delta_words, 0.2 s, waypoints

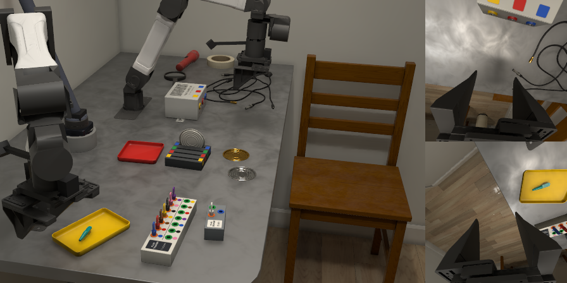R -296 539 774, -1 100 -4, 49 4 87, 75. L 88 537 1534, -4 100 2, 18 -1 98, 75. Camera 656, 1 43 90, 100 -2 0

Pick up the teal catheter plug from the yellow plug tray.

R right 6 away 11 cw 8 close 7
